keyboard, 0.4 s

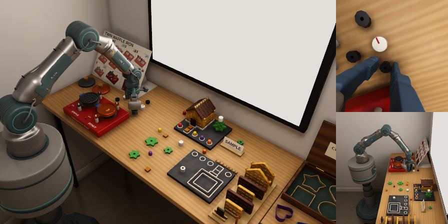R -184 1121 1375, 0 100 -1, 16 -1 -99, 33. Base. Camera 1139, 0 63 77, 100 0 0

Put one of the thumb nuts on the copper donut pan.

> f1 x22
